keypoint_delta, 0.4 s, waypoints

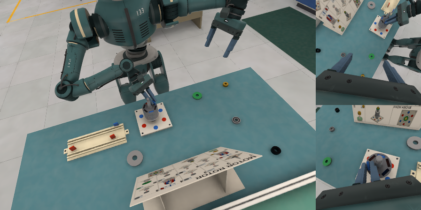R -97 643 523, 47 76 -44, -68 0 -73, 12. L 193 433 602, -35 91 -24, -57 0 82, 90. Base. Camera 1591, -9 79 61, 99 11 0

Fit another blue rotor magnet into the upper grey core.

R501482498 L500500500 B500500500
